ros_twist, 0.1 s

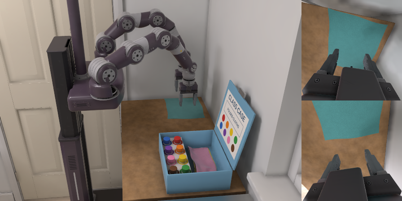R 501 51 118, 0 -1 -100, 100 -1 0, 68. L 506 225 120, 0 -1 -100, 100 0 0, 68. Base. Camera 155 -1471 1009, 8 87 -49, 100 -10 -1

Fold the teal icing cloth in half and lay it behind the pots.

right_twist: {linear: {x: 0.011, y: 0.156, z: -0.101}, angular: {x: 0.00, y: 0.00, z: 0.00}}
right_gripper: {position: 0.068}
left_twist: {linear: {x: 0.025, y: 0.151, z: -0.093}, angular: {x: 0.00, y: 0.00, z: 0.00}}
left_gripper: {position: 0.068}
cmd_vel: {linear: {x: 0.000, y: 0.000}, angular: {z: 0.00}}
